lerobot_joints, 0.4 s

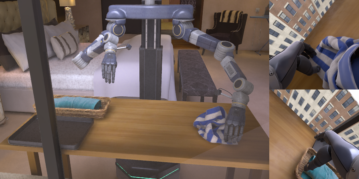R joints 61 52 -82 131 28 -87 41, 434 -158 193, 18 0 -98, 97 18 18, 96, tips 15 -12 123, 21 105 124, 4 106 126, -13 106 122, -28 104 103. L joints 46 72 -98 32 118 -42 -53, 649 417 16, 2 -1 -100, -93 37 -2, 37, tips 15 -20 125, 21 -73 126, 4 -71 125, -13 -72 121, -28 -73 109. Torso joints 570. Base. Camera 1648 150 617, -92 -14 -36, -15 99 -1
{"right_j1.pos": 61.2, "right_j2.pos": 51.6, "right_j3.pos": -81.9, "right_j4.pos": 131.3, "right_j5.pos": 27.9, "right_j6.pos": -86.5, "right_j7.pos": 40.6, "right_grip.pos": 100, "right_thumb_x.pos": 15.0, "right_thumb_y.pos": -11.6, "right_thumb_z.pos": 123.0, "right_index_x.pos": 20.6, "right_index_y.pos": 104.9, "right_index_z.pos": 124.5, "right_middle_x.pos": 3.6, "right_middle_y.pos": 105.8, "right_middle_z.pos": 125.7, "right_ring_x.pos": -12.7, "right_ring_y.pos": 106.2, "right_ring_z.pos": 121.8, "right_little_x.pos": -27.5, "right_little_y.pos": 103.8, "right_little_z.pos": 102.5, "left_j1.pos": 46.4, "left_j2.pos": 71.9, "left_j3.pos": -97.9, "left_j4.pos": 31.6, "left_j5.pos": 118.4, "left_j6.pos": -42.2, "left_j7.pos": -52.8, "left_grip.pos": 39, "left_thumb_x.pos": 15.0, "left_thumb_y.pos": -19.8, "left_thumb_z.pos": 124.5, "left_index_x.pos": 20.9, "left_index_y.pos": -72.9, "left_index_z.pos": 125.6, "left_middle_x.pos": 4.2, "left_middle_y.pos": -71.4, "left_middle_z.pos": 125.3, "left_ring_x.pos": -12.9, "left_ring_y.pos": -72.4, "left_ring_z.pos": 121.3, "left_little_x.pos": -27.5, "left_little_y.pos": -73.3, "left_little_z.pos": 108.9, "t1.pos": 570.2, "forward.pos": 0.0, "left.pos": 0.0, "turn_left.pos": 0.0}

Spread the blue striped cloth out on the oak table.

{"right_j1.pos": 61.0, "right_j2.pos": 51.7, "right_j3.pos": -81.7, "right_j4.pos": 131.2, "right_j5.pos": 28.0, "right_j6.pos": -86.6, "right_j7.pos": 40.6, "right_grip.pos": 100, "right_thumb_x.pos": 15.0, "right_thumb_y.pos": -11.9, "right_thumb_z.pos": 123.6, "right_index_x.pos": 20.6, "right_index_y.pos": 105.2, "right_index_z.pos": 124.5, "right_middle_x.pos": 3.7, "right_middle_y.pos": 106.0, "right_middle_z.pos": 125.7, "right_ring_x.pos": -12.6, "right_ring_y.pos": 105.5, "right_ring_z.pos": 121.8, "right_little_x.pos": -27.5, "right_little_y.pos": 103.5, "right_little_z.pos": 102.3, "left_j1.pos": 46.3, "left_j2.pos": 71.5, "left_j3.pos": -97.6, "left_j4.pos": 31.2, "left_j5.pos": 118.6, "left_j6.pos": -42.1, "left_j7.pos": -53.4, "left_grip.pos": 25, "left_thumb_x.pos": 14.9, "left_thumb_y.pos": -25.7, "left_thumb_z.pos": 124.4, "left_index_x.pos": 20.9, "left_index_y.pos": -65.8, "left_index_z.pos": 125.2, "left_middle_x.pos": 3.9, "left_middle_y.pos": -63.5, "left_middle_z.pos": 125.3, "left_ring_x.pos": -12.9, "left_ring_y.pos": -65.3, "left_ring_z.pos": 121.3, "left_little_x.pos": -27.5, "left_little_y.pos": -65.1, "left_little_z.pos": 108.9, "t1.pos": 569.9, "forward.pos": 0.0, "left.pos": 0.0, "turn_left.pos": 0.0}
